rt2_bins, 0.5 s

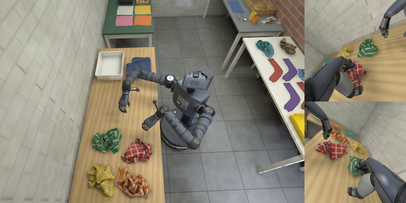R 550 -250 203, 6 15 -99, 86 49 13, 52, tips 15 13 125, 21 80 125, 4 80 125, -13 81 121, -28 83 110. L 510 -23 203, 11 -12 -99, -98 15 -13, 52, tips 15 -13 124, 21 -80 125, 4 -81 125, -13 -81 122, -27 -83 109. Base. Camera 825 422 1423, -34 -41 -85, -76 65 -1

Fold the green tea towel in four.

0 128 128 128 128 128 128 117 128 128 128 128 128 128 128 128 128 128 128 128 128 128 128 128 128 128 128 128 128 115 128 128 128 128 128 128 128 128 128 128 128 128 128 128 128 140 127 84
